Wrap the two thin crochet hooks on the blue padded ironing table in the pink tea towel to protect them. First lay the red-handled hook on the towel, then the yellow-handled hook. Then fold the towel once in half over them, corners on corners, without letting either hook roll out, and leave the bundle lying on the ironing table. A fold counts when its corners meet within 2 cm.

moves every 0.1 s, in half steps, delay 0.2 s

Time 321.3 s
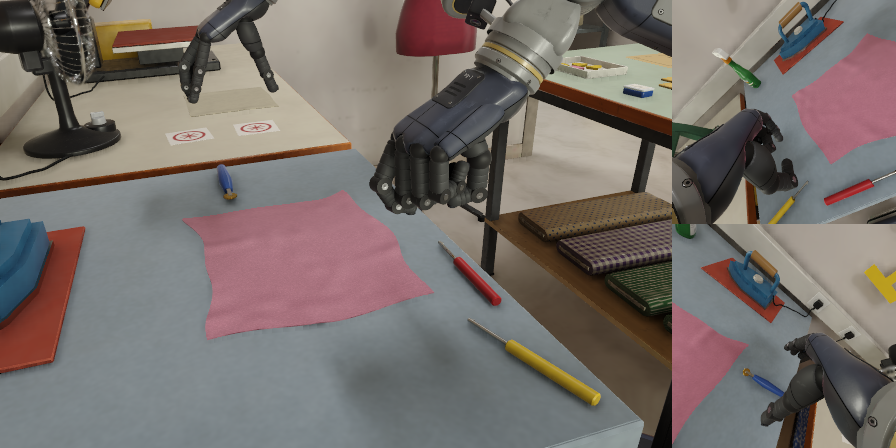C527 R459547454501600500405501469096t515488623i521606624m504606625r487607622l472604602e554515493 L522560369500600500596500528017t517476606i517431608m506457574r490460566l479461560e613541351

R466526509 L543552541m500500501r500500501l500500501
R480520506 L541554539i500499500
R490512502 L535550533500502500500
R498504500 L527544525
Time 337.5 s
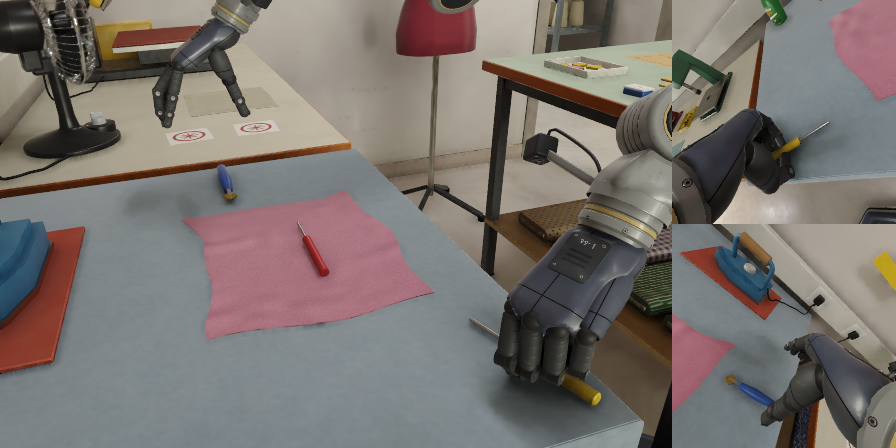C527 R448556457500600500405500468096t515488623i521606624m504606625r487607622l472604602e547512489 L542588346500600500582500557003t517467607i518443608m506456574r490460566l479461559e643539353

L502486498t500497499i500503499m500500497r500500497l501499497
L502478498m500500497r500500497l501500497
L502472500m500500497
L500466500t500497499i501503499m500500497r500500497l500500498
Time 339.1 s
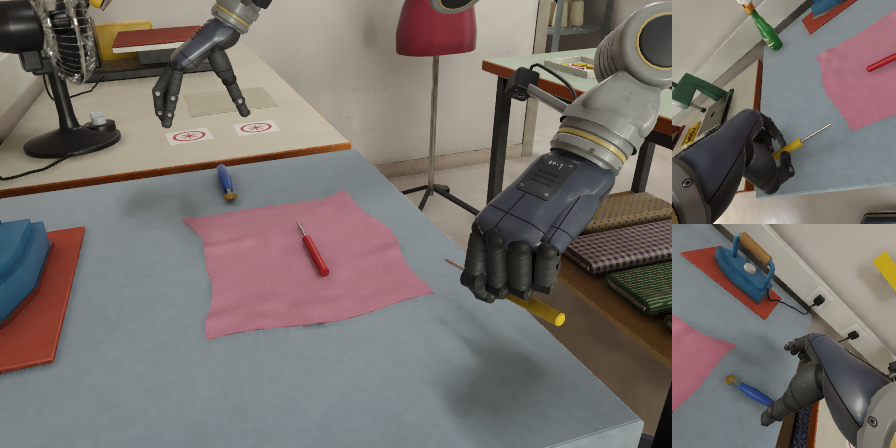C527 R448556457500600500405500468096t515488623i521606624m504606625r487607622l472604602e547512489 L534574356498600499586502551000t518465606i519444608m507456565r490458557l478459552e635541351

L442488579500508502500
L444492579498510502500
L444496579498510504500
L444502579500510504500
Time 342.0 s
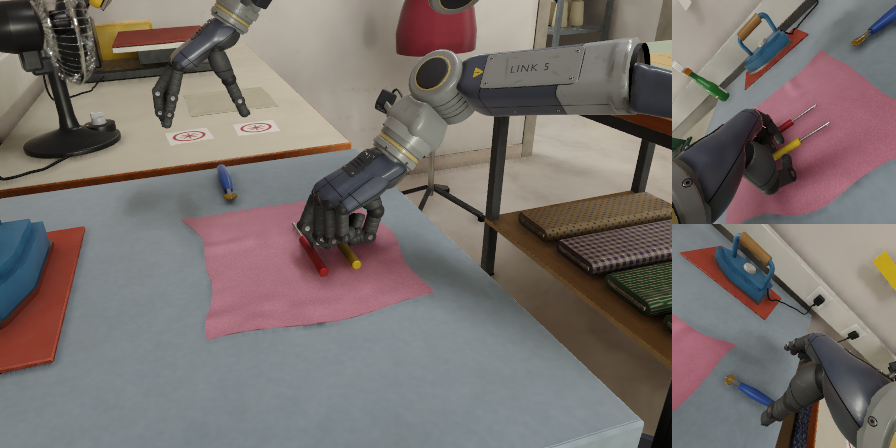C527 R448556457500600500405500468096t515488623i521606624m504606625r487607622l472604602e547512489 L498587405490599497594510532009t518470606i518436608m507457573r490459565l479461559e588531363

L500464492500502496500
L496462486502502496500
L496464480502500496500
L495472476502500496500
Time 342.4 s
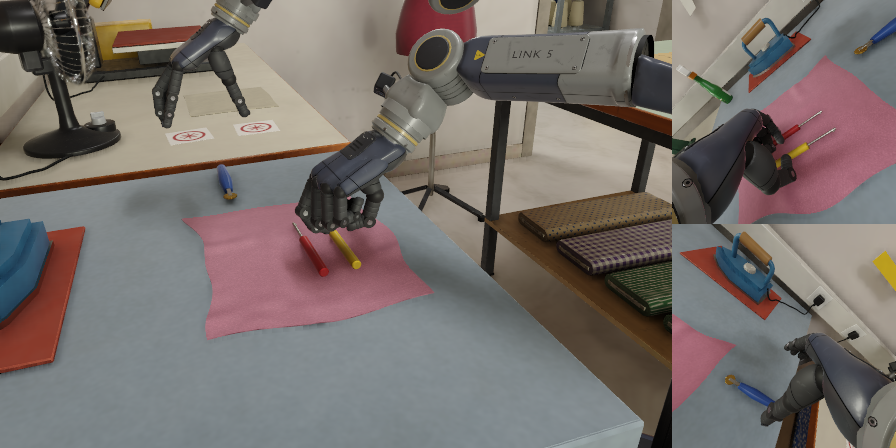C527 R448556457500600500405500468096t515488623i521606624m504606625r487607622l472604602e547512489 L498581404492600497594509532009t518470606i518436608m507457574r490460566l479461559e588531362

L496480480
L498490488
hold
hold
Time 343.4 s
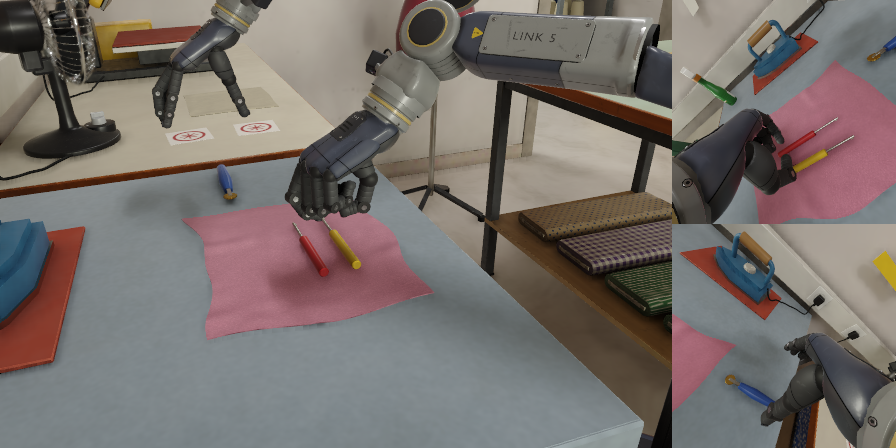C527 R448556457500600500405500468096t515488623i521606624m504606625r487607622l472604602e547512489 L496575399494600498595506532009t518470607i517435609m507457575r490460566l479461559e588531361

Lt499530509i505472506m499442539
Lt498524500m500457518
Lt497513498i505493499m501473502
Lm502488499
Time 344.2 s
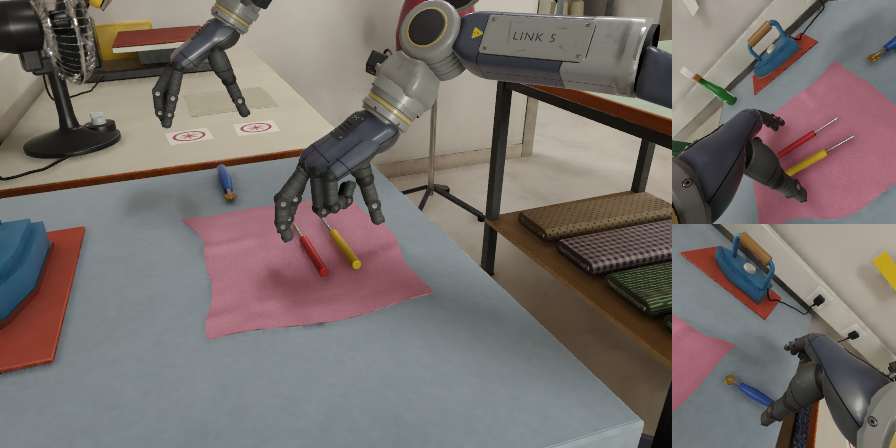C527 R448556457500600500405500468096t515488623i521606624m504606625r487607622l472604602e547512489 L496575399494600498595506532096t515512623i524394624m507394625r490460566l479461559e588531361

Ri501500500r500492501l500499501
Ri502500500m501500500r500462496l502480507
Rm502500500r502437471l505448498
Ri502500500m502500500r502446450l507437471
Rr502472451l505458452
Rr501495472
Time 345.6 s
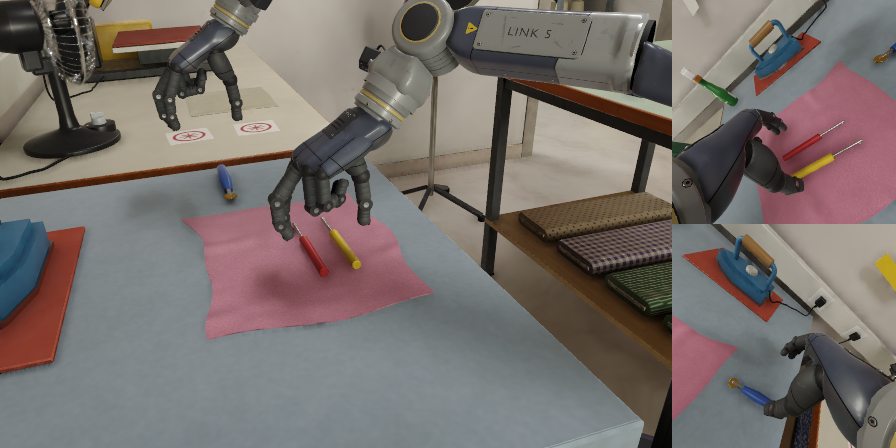C527 R448556454500600500405500468077t515500624i524590625m506594625r490540566l479539560e547512488 L494573397496600498595505531078t515500624i524408625m507406625r490460566l479461559e586531360

R503518460t500512500i500488500m500488500 L469494463t500488500i500512500m500512500
R503520460t500511500i500495500m500488500 L469496463500500500500t500489500i500511500m500512500
R503520460t500509500i500495500m500495500 L469496463500498498500t500491500i500505500m500505500
R503522462t500502500i500497500m500495500 L469498461t500498500i500504500m500505500
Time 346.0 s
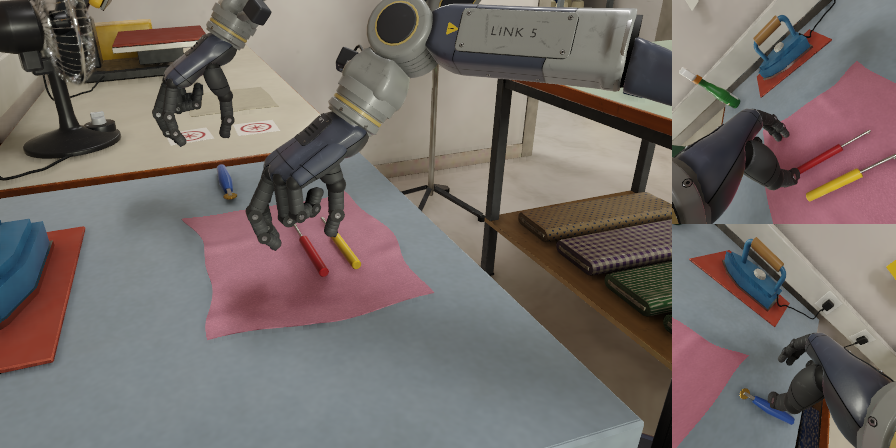C527 R448560446500600500405500469047t515515624i524575625m506579625r490540566l479539560e546514484 L487572389497600499595503531048t515485624i524423625m507421625r490460566l479461559e583529359

R503522462t500503500m500497500 L469498463t500498500
R503522462t500502499i500498499m500497499l500500499 L471500461502500500500t501499500i500502500m500502500
R503524464t501512498i499494499m500494498r500500497l500500498 L469500461t501493499i500504499m500503499r500499498l500500498
R503524464t500503500i500498500m500498500r500500499l500500499 L469502463500500498500t500499500i500501500m500501500r500499500l500500501
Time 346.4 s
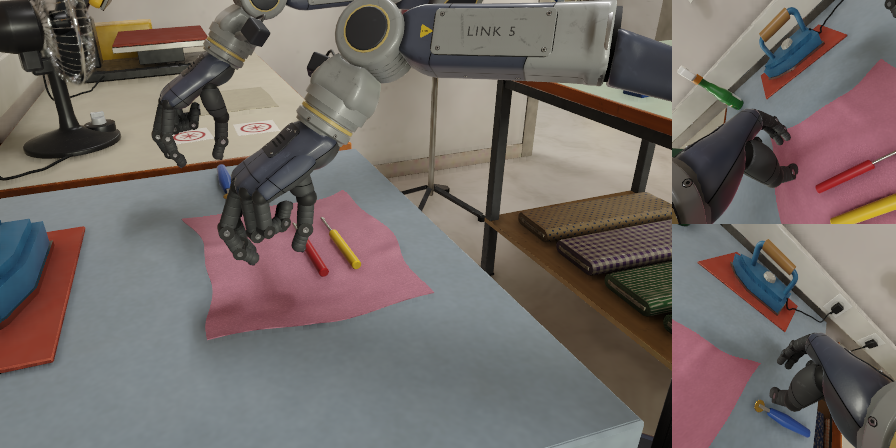C527 R448566438500600500405500468036t515521624i524572625m506572625r490540566l479539560e544515480 L479572381498600499595502532037t515480624i524428625m507428625r490460566l479461559e579526357

R501526466t501508499i500496500m500496500r500500498l500500498 L471504463t500495499i500502499m500503499r500500499l500500499
R501526470t499495501i500503501m500502501r500500502l500500501e488496480 L473506465t500502500i500498500m500499500r500500502l500500501
R503524474 L475510469502500500500
R504520480 L481512474i500498501m500499501
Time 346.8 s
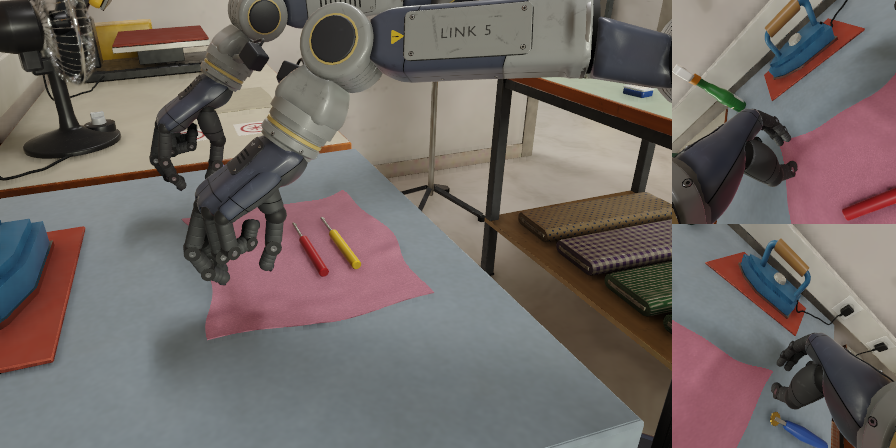C527 R448572430500600500405500468024t516528623i524568625m506568625r490540564l479539558e543516475 L472574373500600499595501532030t515476624i523431625m507430625r490460565l479461559e574521356

R504518486 L488512482500500500500
R504514492 L496512490
R504508496500498500500t500499500 L500508496
hold
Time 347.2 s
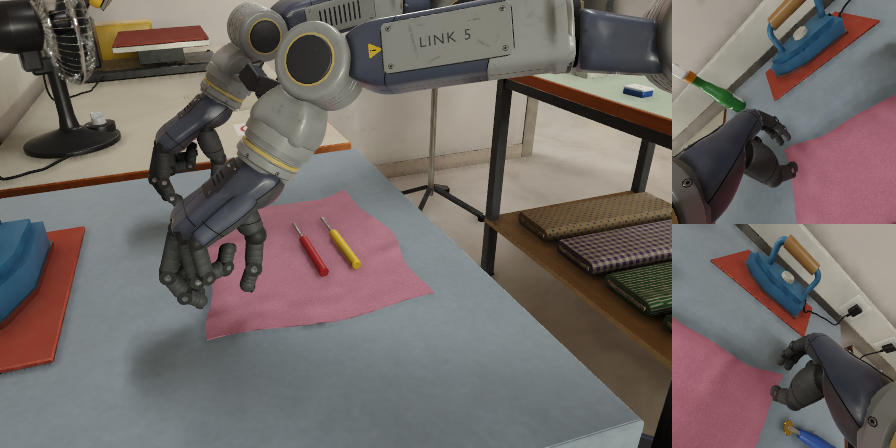C527 R448576426500600500405500468032t515523624i523571626m506571625r490540566l478539560e542516472 L468577368500600500595500532034t515478624i524428626m507429625r490460566l478461559e570517355

R502498500
hold
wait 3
L506498498
hold
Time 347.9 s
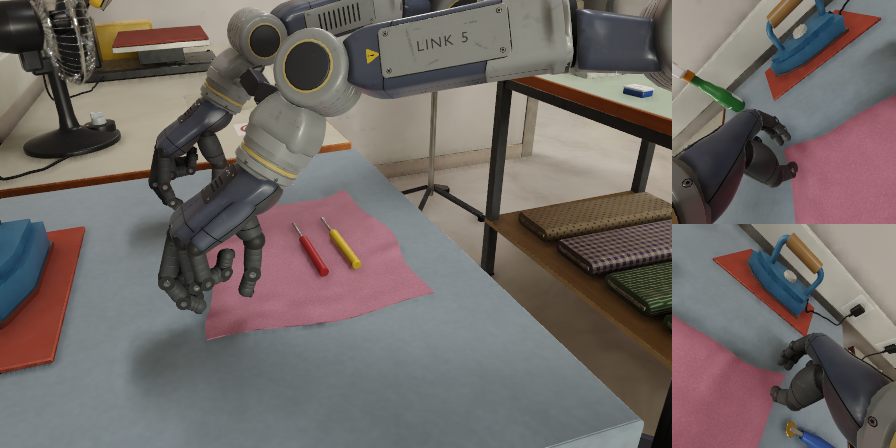C527 R448578426500600500405500468033t515522624i523571626m506571625r490540566l478539560e542516472 L468577368500600500595500532034t515478624i524428626m507429625r490460566l478461559e569517355

hold
hold
R506508500 L502508498
R508524500 L500526496
R508532500 L500532496
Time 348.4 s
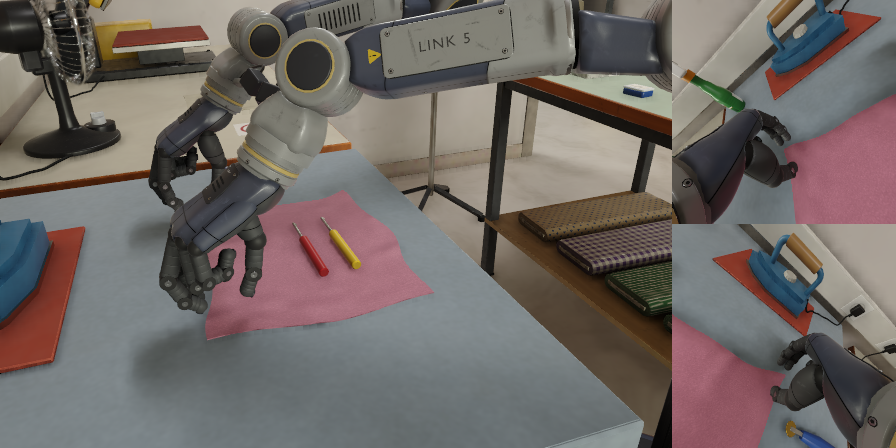C527 R448578426500600500405500468033t515522624i523571626m506571625r490540566l478539560e542516472 L468577368500600500595500532034t515478624i524428626m507429625r490460566l478461559e569517355

R506526500 L502528498
R504518498 L504520498
R504514498 L504516498
R504516500m500501500 L506520498t500499501m500499500
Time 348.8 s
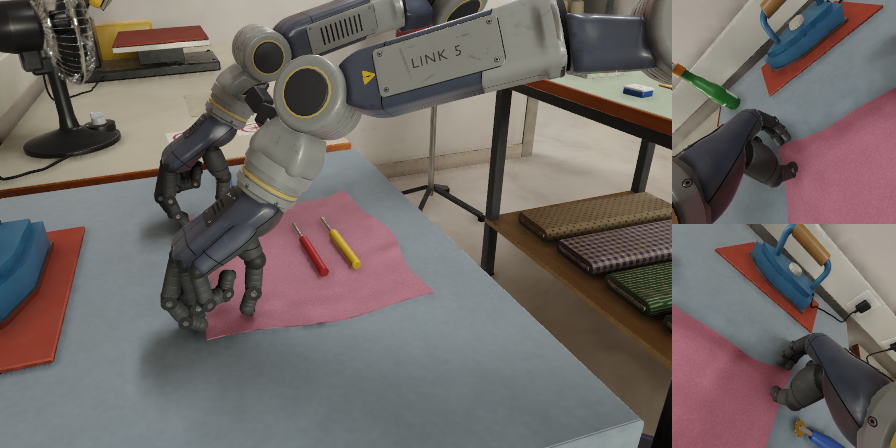C527 R449583427500600500405500468033t515522624i523571626m506571625r490540566l478539560e543518470 L467584368500600500595500532034t515478624i523429625m507429625r490460566l478461559e568515356

hold
Rt502500501m501501501 L506518498t501499501
R502514500 L506516496
R502512500i501501500
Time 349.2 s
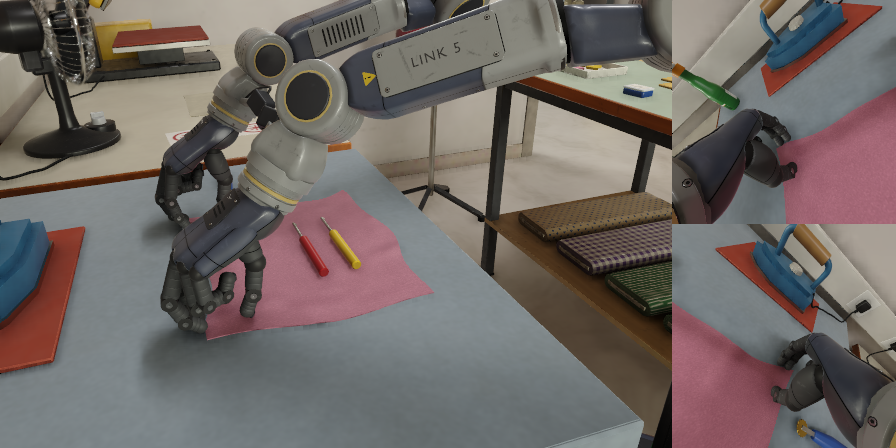C527 R449584426499600500405499468033t514523624i523571626m506571625r490540566l478539560e542517469 L467584368499600500595501532034t514478624i523429626m507429625r490460566l478461559e566513357

R504510500 L506514496
Rt501506500i500494500m500496500 Lt501495500i500506500m500505500
R506508500m500495500 L508512498
R508508500i500494500 L510510498t501494500i500506500m500505500
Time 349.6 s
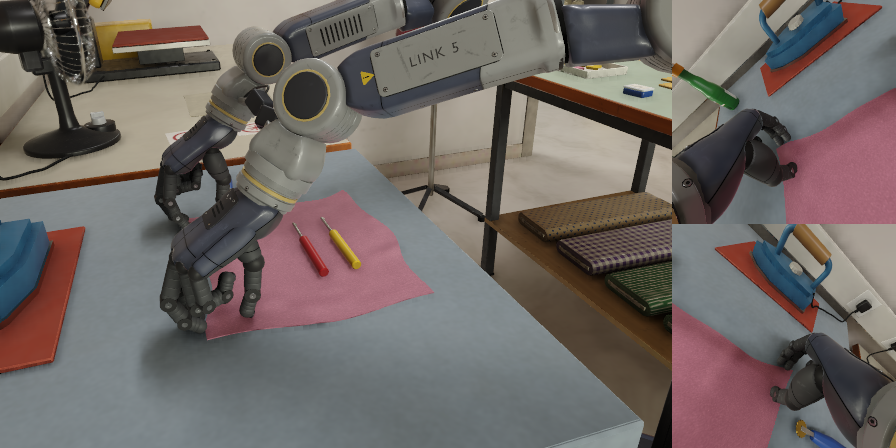C527 R449584427500600500405500468033t515522625i524571626m507570625r490540566l478539560e542517469 L467584368500600500595500532034t514478624i523429626m507428625r490460566l478461559e566513357

R508508502t501507500i500494500m500495500 L510510498500500500500t501494500i500506500m500505500
R508508502i500494500m500495500 L510510498t501494500i500506500m500505500
R508508502t501507500i500494500m500495500 L510510498t501494500i500506500m500505500
R508508502t501507499i500493499m500495500 L510510498t501494500i500507500m500505500
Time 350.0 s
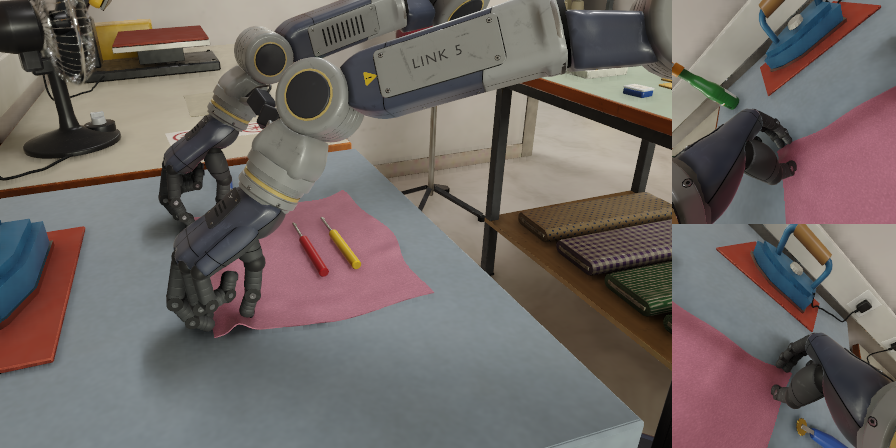C527 R450583427500600500405500468024t514525625i524564626m507565625r490540566l478539560e543518470 L468584368500600500595500532025t514475625i524436626m507434625r490460566l478461559e567515357

R508508502t501508499i500493499m500495500 L510512498t501494500i500506500m500505500
R508508500i500494499m500495500 L510512498t501493500i500507500m500506500
R508508500t500502500i500494500m500495500 L510512498t501493499i500507499m500506499
Ri500496500m500494499 Lt501492500i500507499m500506500
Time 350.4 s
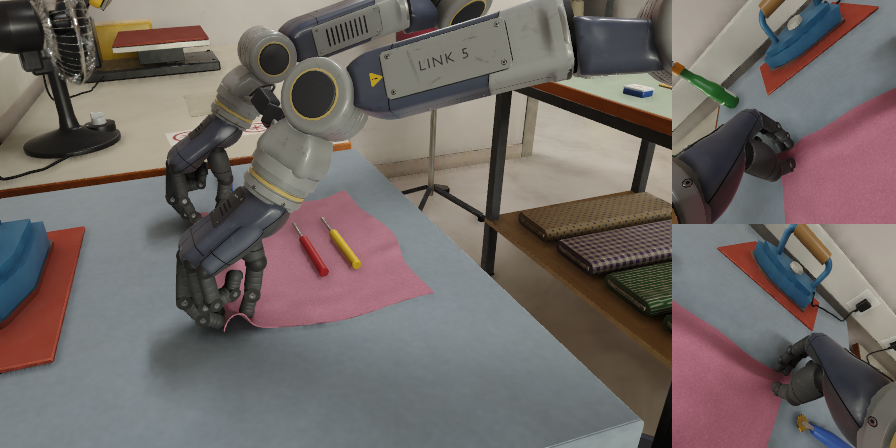C527 R451583427500600500405500468013t515530625i524557626m507559625r490540566l478539560e544518471 L469583369500600501595500532014t514470625i524443626m507441626r490460566l478461559e569516356

Ri500495500m500494500 L506512496t501492499i500506498m500505500
Rt501503499m499498499 Lt502497499m500505500
Rt501510498i499497499m499496498r500500499l501500499 Lm500506500
Rt502517495i498495497m499493496r500500497l501500497 Lt502491498i499501500m499502499r500500499
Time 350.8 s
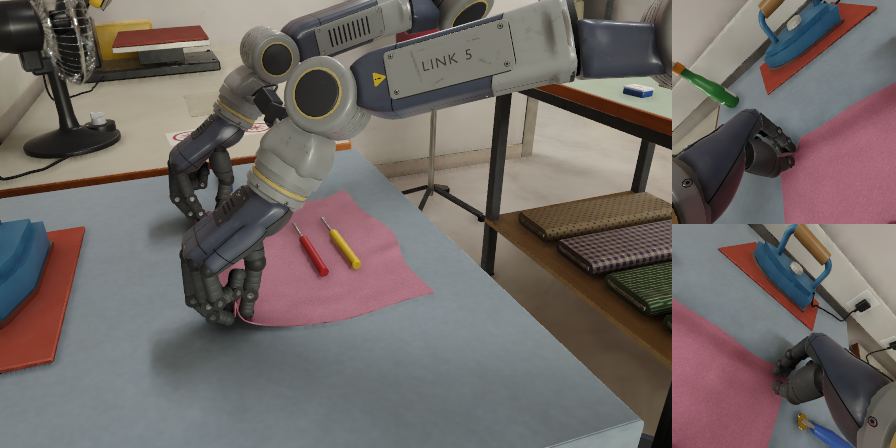C527 R451583427499600500405499468007t514531625i524551626m507556626r490540566l478539560e544519471 L469583369500600501595500532003t513467626i524451625m507448626r490460566l478461559e569517356

Rt503521494i497494497m499490496 Lt502483496i498504499m499504497r500500497l501500498
Rr500500497 Lt503477493i497507497m499505495
Rr500500497l501501497 Lt503477492i497508496m499507495r500500497l501500497
Ri499495498 Lr500500497
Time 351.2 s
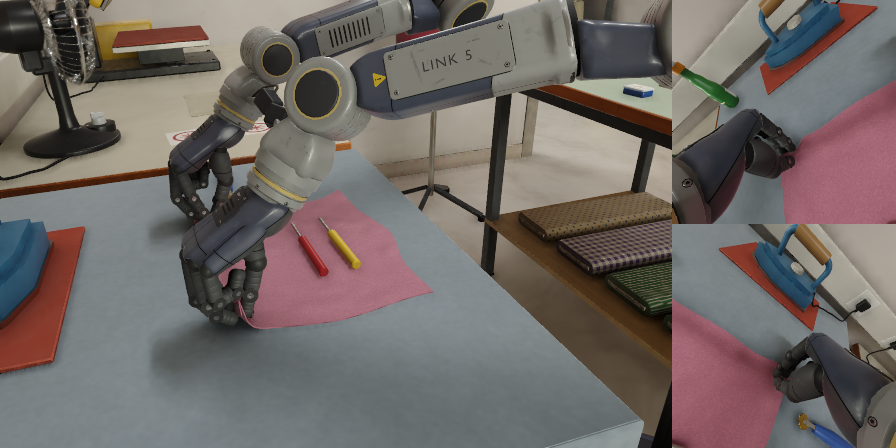C527 R451584427499600500405499468000t515540623i523546624m506554625r490540564l479539557e544519471 L469583369500600501595500532001t514466625i524451625m506450625r490460565l479461559e569517356

Ri499494498r500500497 Ll500500498
Rm500491496r500500497l500500498 Lr500500497l500500498
R506502504502502498500l500500498 L506506494l500500498
R508490506t502513495r500501497l500500498 L510494496r499500497l500499498
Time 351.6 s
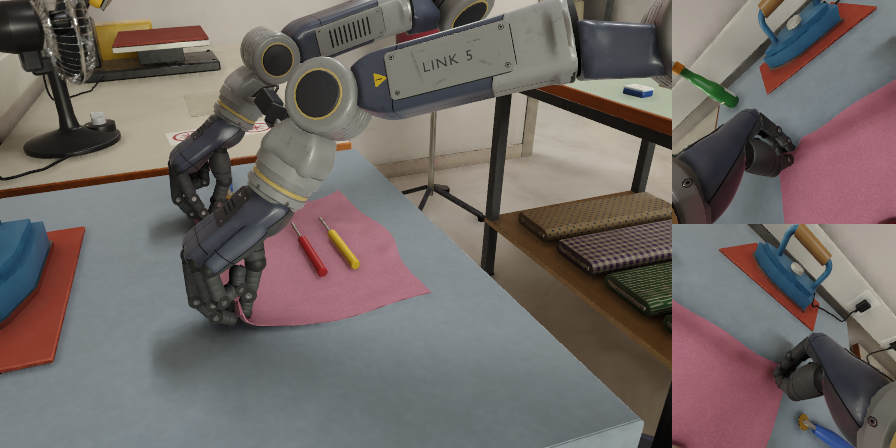C527 R451584427499600500405499467000t514541623i523547624m506554625r490540561l479540554e544519471 L470584369500600501595500532000t513464625i523451625m505449625r491460562l479461556e569517356

R512478506l500501498 L516482498i498509497l500499498
R520468506i498494497 L520470502r500499497l500499498
R526466507m499492496r500501499 L526466505r500499498l500499498
R526468507l500501499 L528468507t503479493
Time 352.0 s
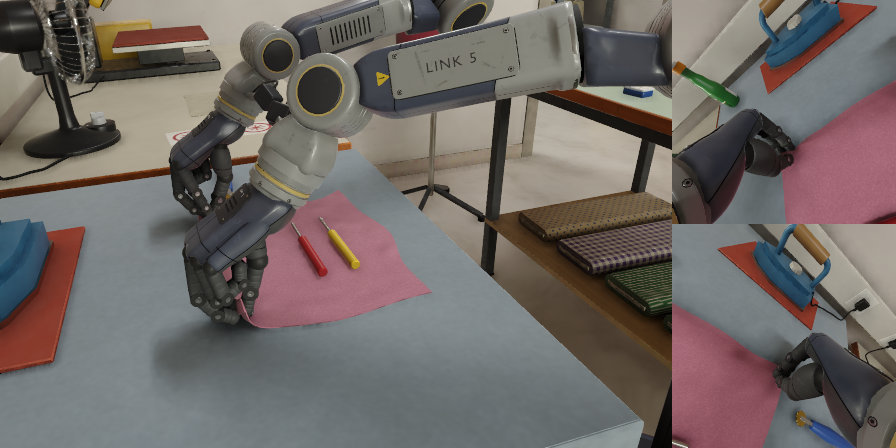C527 R452582427500600500405500468000t514541623i523546624m506552625r490541557l479540552e546520473 L470582369500600500595499532000t513464625i524451625m505449625r490460559l479460553e572520355

R522476505r499501499 L522476503r500499499l500499499
R512488502r499501499 L510488500
Rr499502499 Lm500509496r500499499
Lr499499499
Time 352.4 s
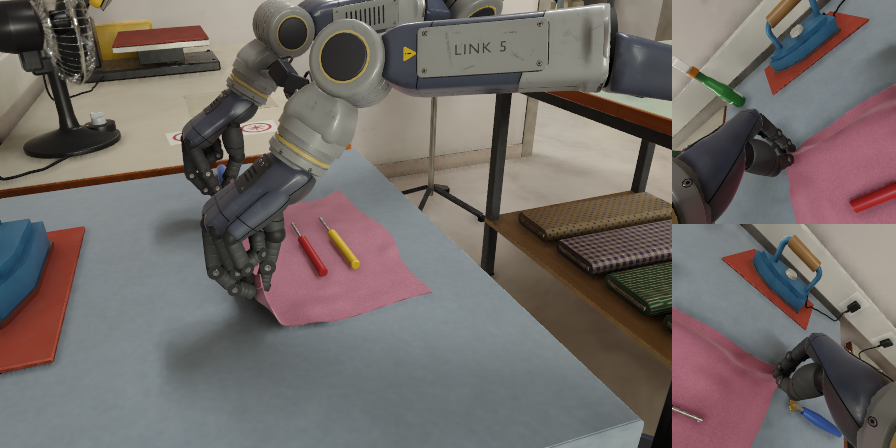C527 R457575429500600500405500468000t514541623i523546624m506552625r490541556l478541551e550522476 L475576370500600500595500532000t514464625i524452625m505448625r490459557l478459551e576524354

Rr500501500 Lt503479492
L504498500t503478492r500499500
Li497508497
Lm500508496
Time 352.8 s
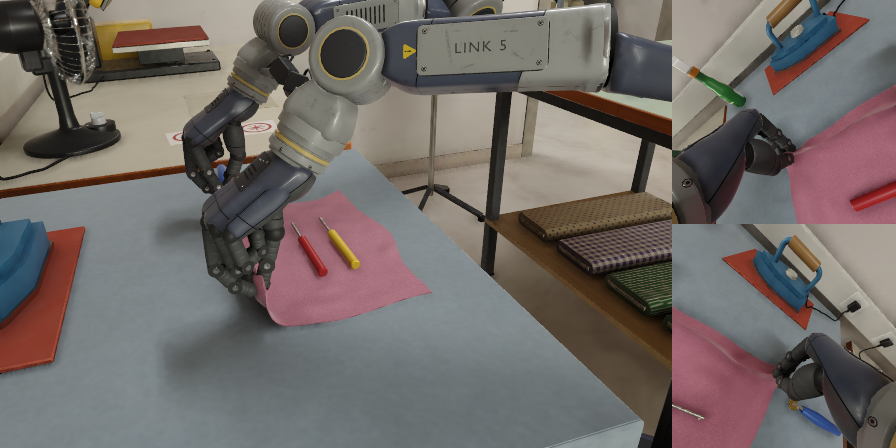C527 R457575429500600500405501468000t514541623i523546624m506552625r490543556l478542551e550522477 L475576370500600500595500532000t514463625i524452625m506449625r490458556l478458551e576524354

hold
hold
hold
L504498498m498509496
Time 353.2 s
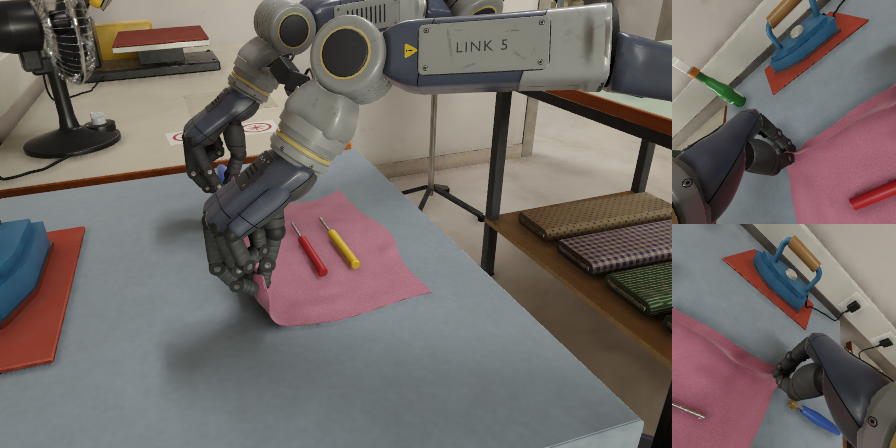C527 R457575429500600500405500468000t514541623i523546624m506552625r490543556l478542551e550522477 L475576370500600500595500532000t515463625i524452625m507450625r490457556l478458551e576524354

R510494502 L512494500
R526486505 L528488503
R544486507 L546484509
R562490509 L564488512
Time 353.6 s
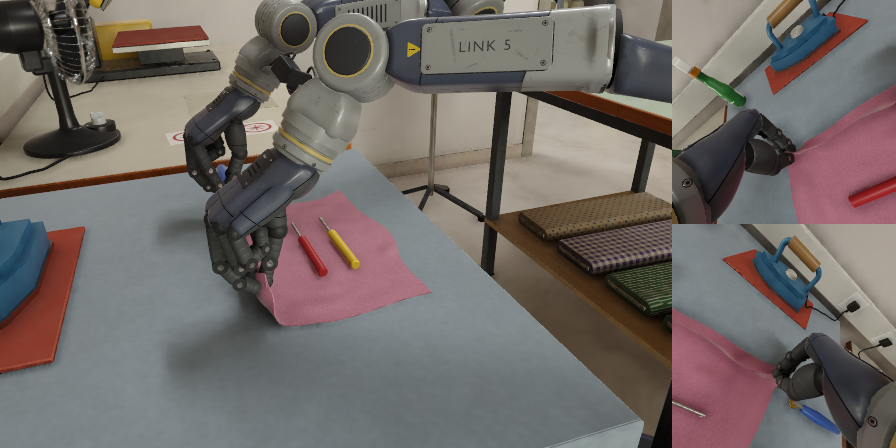C527 R458574430500600500405500468000t514541623i523546624m506552625r490543556l478542551e550522477 L477575371500600500595500532000t515463625i524452625m506450625r490457556l478458551e577524354

R572498508e558530515 L576496512
R574508508 L578506512
R570516508 L576516514
R566524508500498500500 L572524514
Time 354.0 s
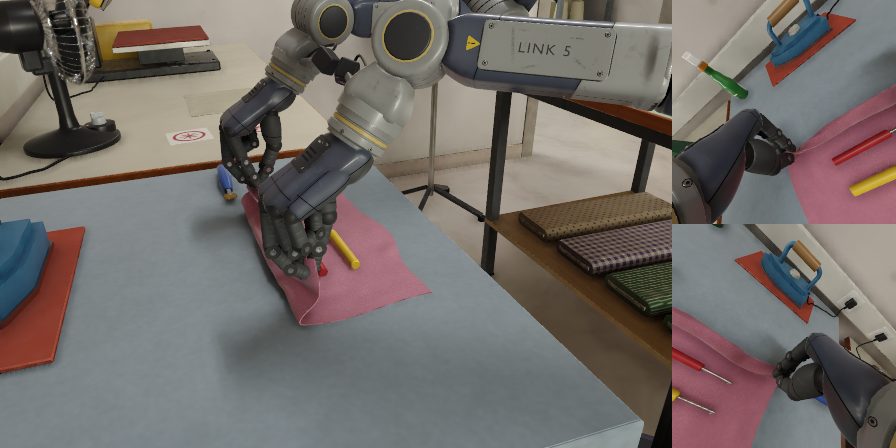C527 R471573432500600500405500468000t514541623i523546624m506552625r490543556l478542551e561528480 L491573373500600500595500532000t515463625i524452625m506451625r490457556l478458551e587532353

R560528509 L566526512
R552528507 L554528509
R538524505 L540526507
R524520503 L526520505
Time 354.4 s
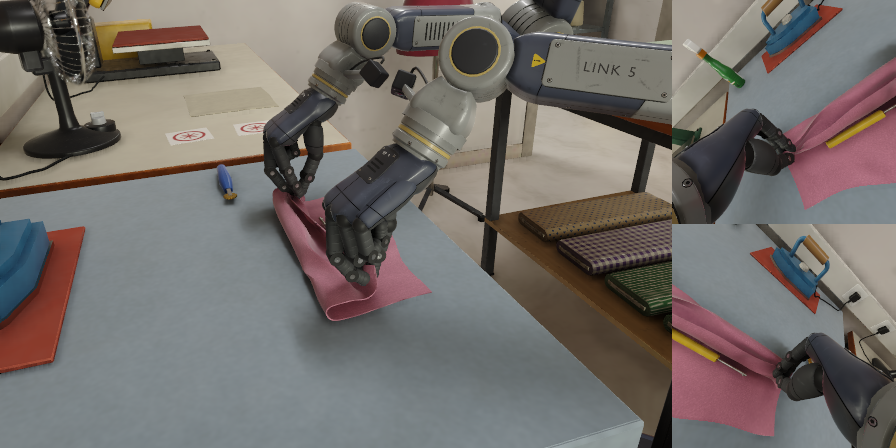C527 R485579434500600500405500468000t514541623i523546624m506552625r490543556l478542551e578535477 L505578377500600500595500532000t515463625i524452625m506451625r490457556l478458551e601538352

R514512502t503510496i499497499m500494497l500500501 L514512504t502481493i497506497m500505496
Rt502498499i502509502m500505499r500499504l501499503 L506506502t501495497i500494501m500494499r500502502l500501501
Rt501483502i502523503m500517500r500496505l501498507 Lt500512499i502477502m500481500r500502507l501502506
Rt501476502i502530502m500522500r500498508l501498505 Lt500521500i502475500m500479500r500502508l501502507
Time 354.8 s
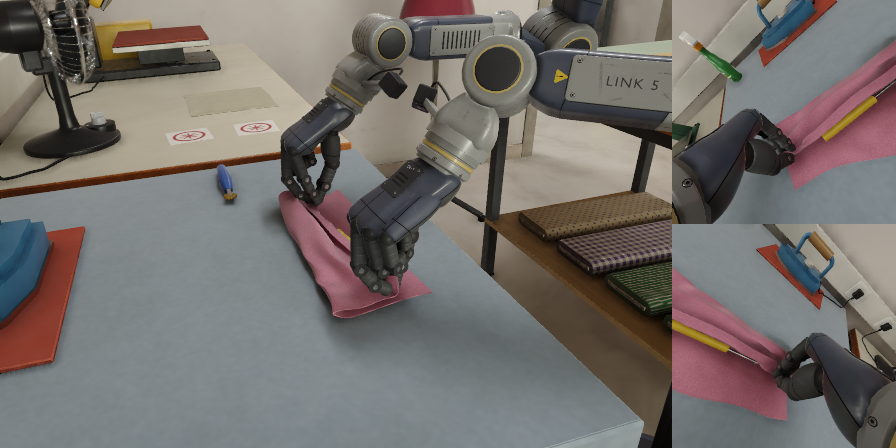C527 R489582434499600500405499468000t514541623i523546624m506553625r490543556l478542551e586538473 L510582378500600500595500532000t515462625i524451625m506450625r490457556l478458551e606539352

Ri500523500m500519501r500499506l500499503 Lt500522501i500479499m500480501
Ri498513498m500513500r500500504l500500502 Lt500512500i498489498m500488500r500500504l500501504
Ri499504499m500505500r500500502 Li498496500l500500502
Rm500501500l500500502 Li499499500m500498500l500500501
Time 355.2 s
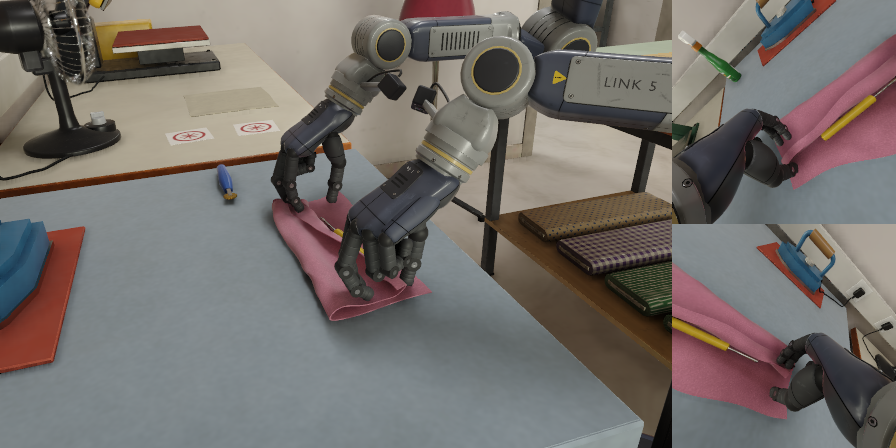C527 R489582435500600500405500468040t515519625i525574626m506575625r490540564l479539557e586538473 L510582378500600500595500532040t515481625i525426625m506427625r490460564l479461558e606539352

Rr500500501
R502500500i500499500
Rm500499500l501500501
hold
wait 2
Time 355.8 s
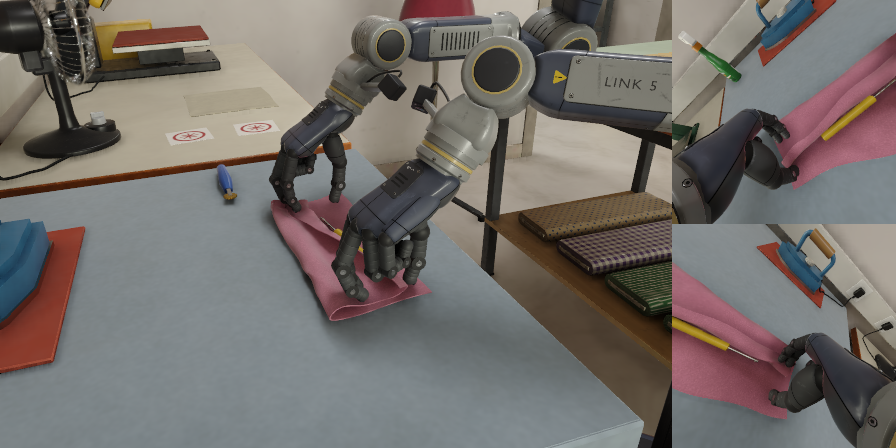C527 R489582435500600500405500468044t515517625i524576625m506576625r490540566l479539559e586538473 L510582378500600500595500532044t515483624i524424625m506423625r490459566l479461560e606539352

R502492498 L502492500
R502484498 L502486500
R498476498e486494514 L502480498
R494470498e478490519 L500476498
R488466496e468488521 L496470498
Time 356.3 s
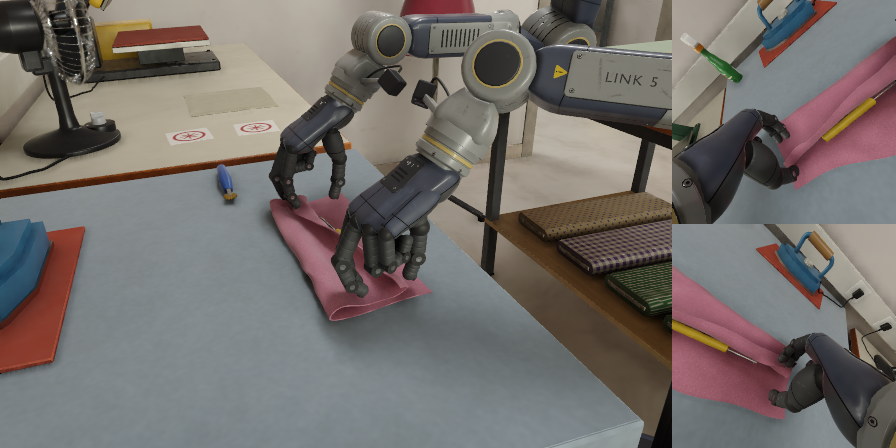C527 R489580434500600500405500468044t515517625i524576625m506576625r490540566l479539559e585538473 L510580378500600500595500532044t515483624i524424625m506423625r490459566l479461560e606539352

R480468492t500505500i500496500m500496500 L490468498t500496500i500504500m500504500
R470476491t500506500i500495500m500495500 L482474496500500498500t500488500i500512500m500512500
R462486487m500495500 L474484495m500512500
R462502487t500505500i500495500m500495500 L478504497t500489500i500512500m500512500
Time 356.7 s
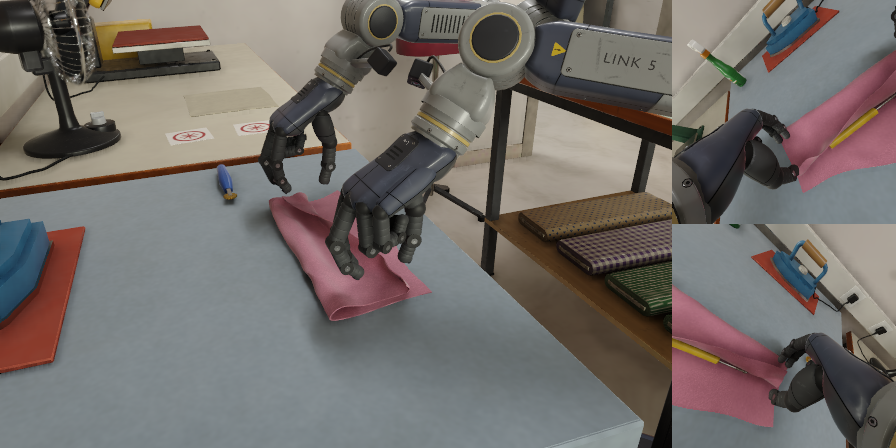C527 R485574433500600500405500468040t515519625i524574625m506574625r490540566l479539559e579536477 L508574377500600500595500532041t515481624i524426625m506425625r490459566l479461560e604539352

R466514489500502500500t500505500i500496500m500495500 L484522498t500490500i500505500m500505500
R478524493t500505500i500496500m500495500 L494530500i500505500m500505500
R488528494500500500500t500505500i500495500m500495500 L502528500t500498500i500504500m500505500
R500528498t500505500m500495500 L508524502i500501500m500501500
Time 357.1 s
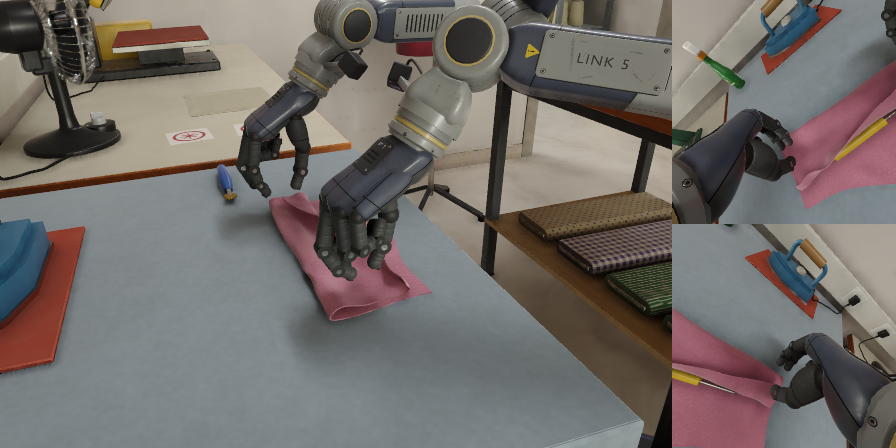C527 R477575431501600500405501468028t515525625i524568625m506568625r490540566l479539559e569532479 L503577377501600500595499532014t515467624i524439625m506438625r490459566l479461560e599537352

R506522502t500505500i500495500m500495500 L510518502t500494498i499504499m500503499r500500499l500500499
R508516502500500500500t500505500i500495500m500495500 L508512502t500498499i500502499r500501500l501500500
R506508500t500505500i500495500m500495500 L506506500t500492498i499505499m500505499r500500498l500500499
Rt500506500i500495500m500495500 L504502500t501489496i499506498m499507497r500500497l501500497
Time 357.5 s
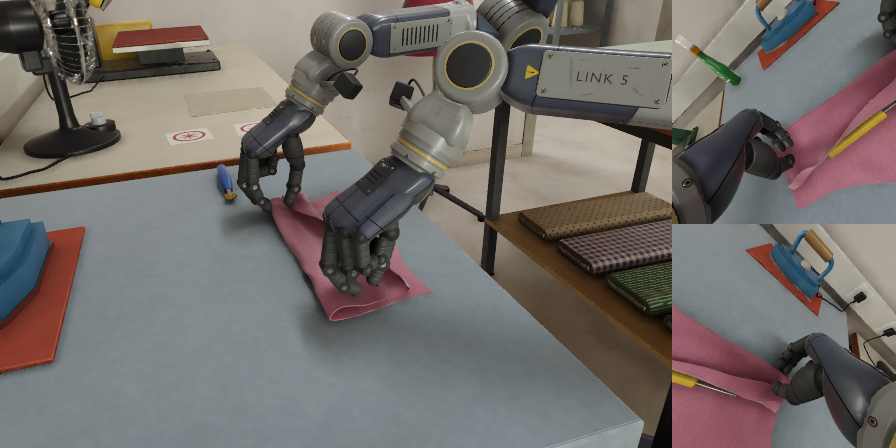C527 R476581431501600500405501468016t515531625i524563625m506562625r490540566l479539559e568532478 L504581377501600500595499532007t515463623i523442625m506442625r490459565l479461559e601538353

Rt500502499i500499500m500499500 Lt501487496i499506498
R502500500t500509498i499496499m500496499r500500499l500500499 Lt499506502i501497501m500497501r500500502l500500501
Rt501514495i499493498m500494497r500500497l500500497 Lt500506502i501498501m501497502r500500502l500500502
Rt501517494i499491497m499492496 Lt499508503i501497501m501496502
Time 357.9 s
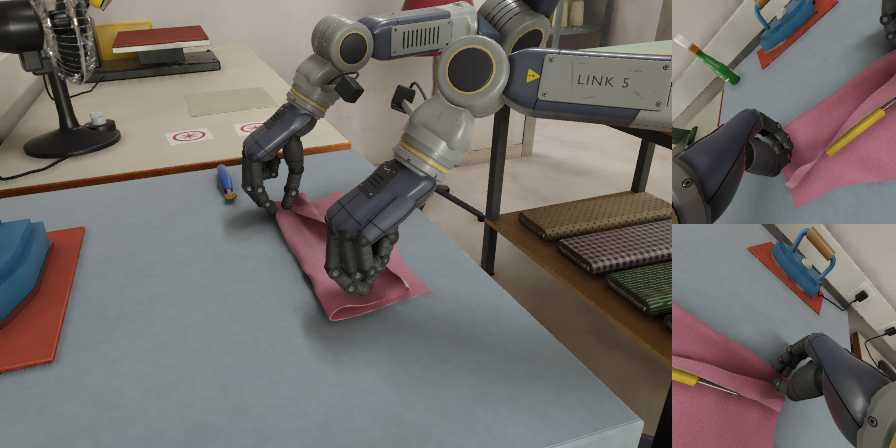C527 R476582431501600500405501468007t516536624i524559625m506558625r490540566l479539559e569532478 L504582378501600500595499532000t516455621i523446624m505447623r490460563l479461557e601538353

Rt501511496r500500497 Lr500500501l500500501
Rt500505498i499497499m500497499r500500497l501501498 Lt500502501
Rt500503499i499498500m500498500l501501498
Rt500502499i499499500m500499500r500500497l501501498
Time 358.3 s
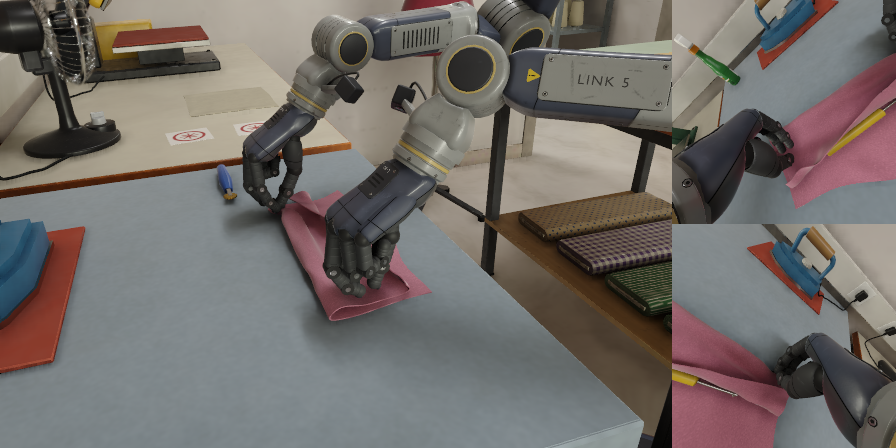C527 R476582431501600500405501468000t516546622i523553624m506553623r490540562l479540556e569532478 L505582378501600500595499532006t515464624i524443625m506443625r490460566l479461559e601538353

Rt500501500m500499500r500500497l500500498
Rt500499501i500499500l500500498
Rt500497501i500501500m500501501r500501498
hold
Rt500498501r500502501l500500501
R504498500502500498500t500497501i501501500m500502500r500500501
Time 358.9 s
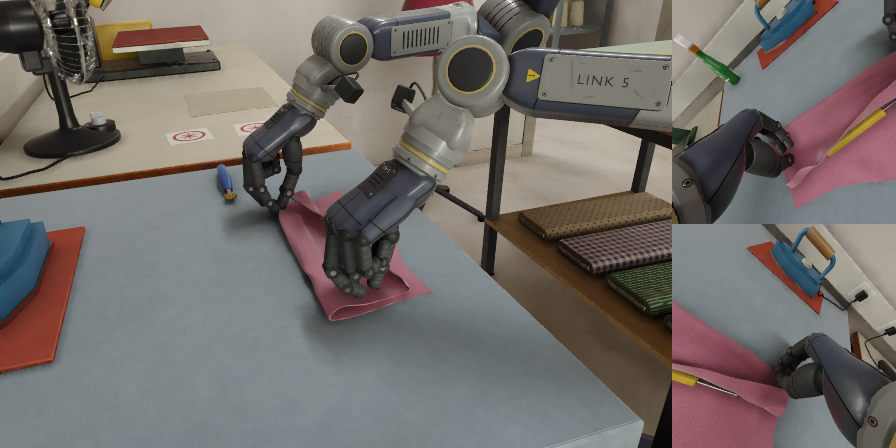C527 R476582431501600500405501468000t515543623i523555625m506554624r490541558l479541553e569532478 L504582378501600500595499532006t515464624i524443625m506443625r490460566l479461559e601538353

R506496500502500496500t500495501i501502500m501503500r500499503l501498503
R506492500502500496500t500491501i501506501m501507501r500497504l501497503
R508488500502500496500t500491501i500506501m500507501r500500506l501498503
R510488502502500496500l500500502
R514490504502500496500m500502500l500500501e496494508
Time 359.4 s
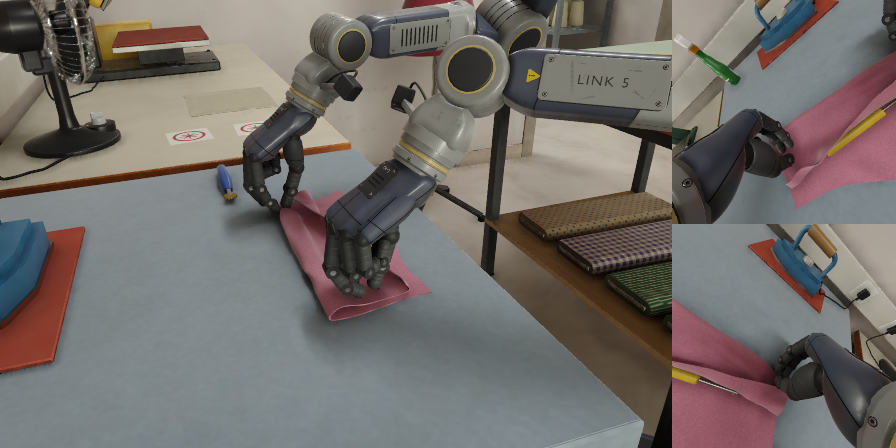C527 R477582431504600501405504468004t515538624i524557625m506557625r490540561l479539556e568532478 L504582378501600500595499532006t515464624i524443625m506443625r490460566l479461559e601538353

R516496504502500496500l500500501
R516504504502500496500l500500501
R514510502
R510512500l500501501
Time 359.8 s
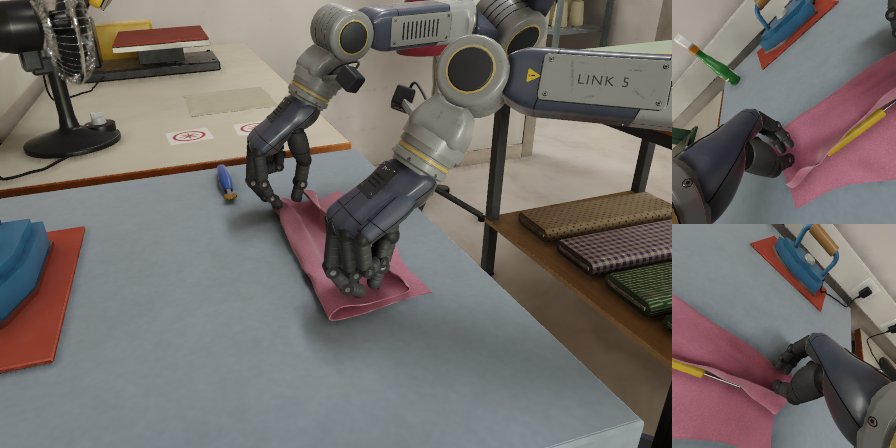C527 R479580432507600503405507468015t515532625i524562626m506562625r490540566l479538558e568531479 L504582378501600500595499532006t515464624i524443625m506443625r490460566l479461559e601538353

R506508500
R504502500l500501501
hold
hold
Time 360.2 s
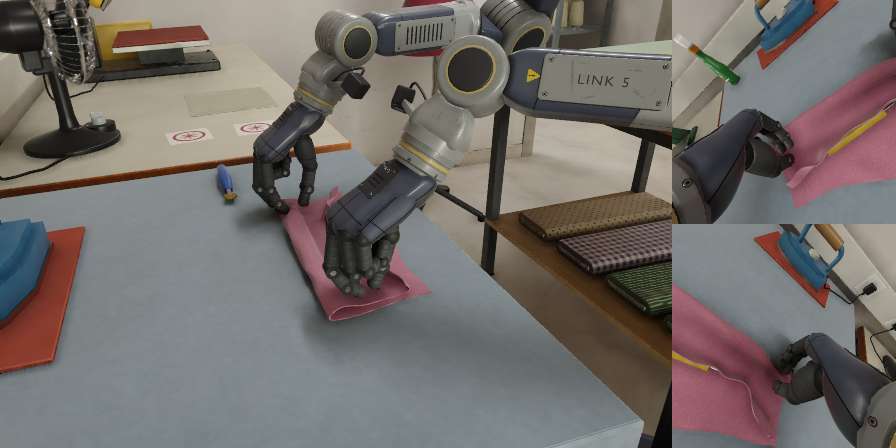C527 R481582433508600503406508468015t515532625i524562626m506562625r490541566l479539559e570532479 L505582378501600500595499532006t515464624i524443625m506443625r490460566l479461559e601538353

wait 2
L502502498
L502508498502500498500
L502510498
L500508500
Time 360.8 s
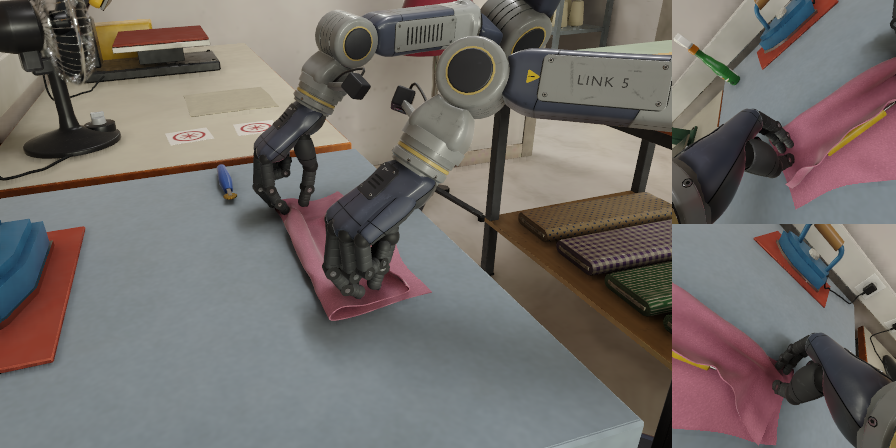C527 R481582433508600503406508468015t515532625i524562626m506562625r490541566l479539560e570532479 L505583378501600500595499532006t515464624i524443625m506443625r490460566l479461559e601538353

L504508500t500503500i500496501m500496501
L506506500t500503500i500495501m500495501
L508506502t500507500i500491501m500491501
L510508502t501507500i500491501m500491501
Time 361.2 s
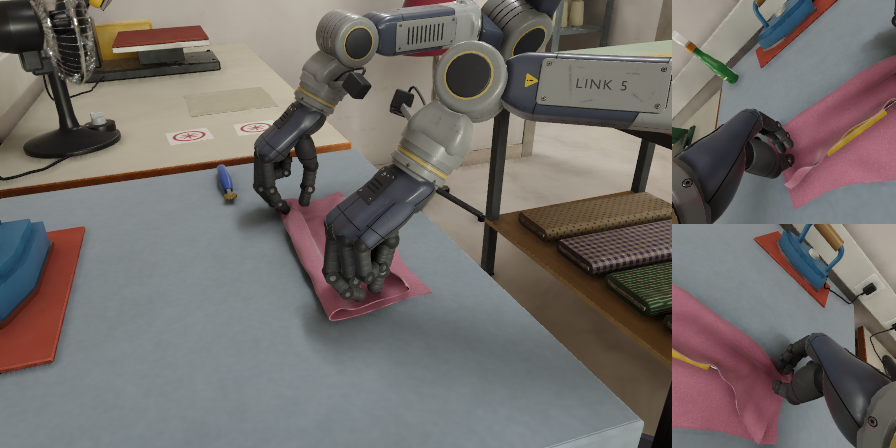C527 R481582433508600503406508468015t515532625i524562626m506562625r490541566l479539560e570532479 L504583378502600501595498532007t515464624i524443625m506443625r490460566l479461559e601537353

L512506502t501510500i500488501m500489501
L512506502t500511501i500488501m500489502
L510506500t500512500i500486500m500488501
L510506500t500509500i500487500m500489501
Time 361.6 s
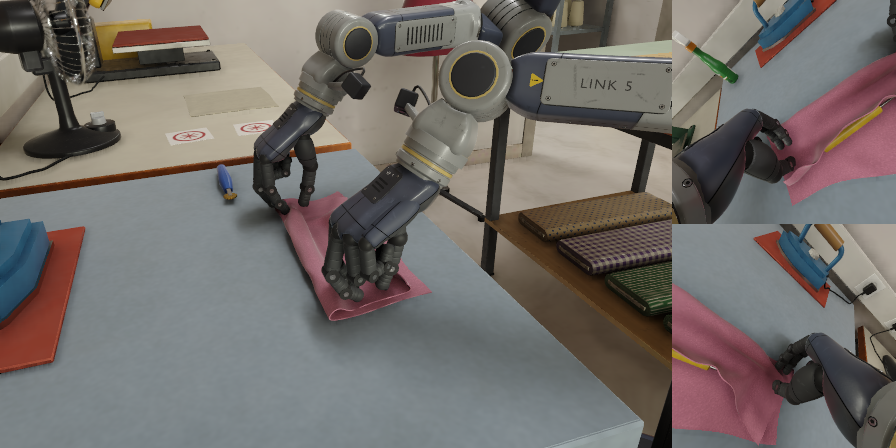C527 R481582433508600503406508468015t515532625i524562626m506562625r490541566l479539560e570532479 L506583378501600501595498532021t515471624i523436625m506435624r490460566l479461559e602538353

L510506500t500511500i500486500m500487501
L508506500t500509500
L508506500t500510500i501489500m500488501
L510506500i501491501m500489502
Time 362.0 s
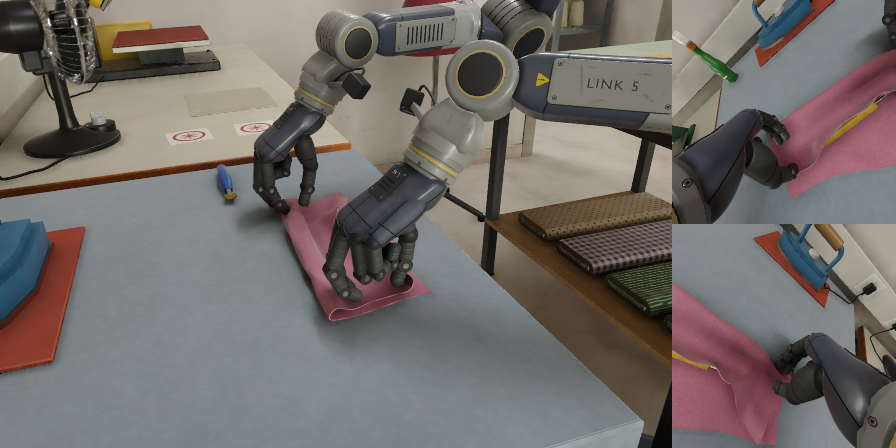C527 R481582433508600503406508468015t515532625i524562626m506562625r490541566l479539560e570532479 L507584379501600501595498532041t515481624i523425624m506426624r490460566l479461559e603538352

L510506500t500509500i501490500m500487501
L510506500t500506500
L510506500t500503500i501492500m500488501
L508506500t500498500m500491501
